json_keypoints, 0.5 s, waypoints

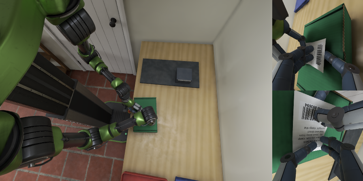R 404 29 898, -12 51 -85, -32 79 52, 7, tips 0 -10 143, 12 14 147, -12 15 147. L 331 13 910, 69 -41 -60, -69 -10 -72, 21, tips 0 21 145, 12 -17 147, -12 -16 147. Base. Camera 421 -164 1881, -13 33 -93, 99 15 -9
{"right": {"points": [417.9, -31.8, 1000.4, 408.1, 18.5, 891.1, 399.4, 40.1, 905.2], "thumb": [0.0, -10.0, 143.4], "index": [11.5, 14.0, 146.8], "middle": [-11.5, 14.6, 146.9]}, "left": {"points": [248.3, 63.0, 982.1, 316.7, 11.4, 895.7, 344.6, 15.3, 925.0], "thumb": [0.0, 20.8, 145.3], "index": [11.5, -17.3, 146.9], "middle": [-11.5, -16.4, 146.7]}, "base": [0.0, 0.0, 0.000]}

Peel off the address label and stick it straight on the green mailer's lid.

{"right": {"points": [417.0, -32.8, 993.6, 412.6, 4.4, 875.8, 393.6, 51.8, 906.5], "thumb": [0.0, -42.6, 149.5], "index": [11.5, 14.3, 146.9], "middle": [-11.5, 14.4, 147.0]}, "left": {"points": [215.6, 58.8, 984.2, 282.5, 6.8, 896.5, 312.1, 10.8, 927.2], "thumb": [0.0, 22.5, 145.4], "index": [11.5, -17.6, 146.8], "middle": [-11.5, -16.6, 146.8]}, "base": [0.1, -0.1, 0.000]}
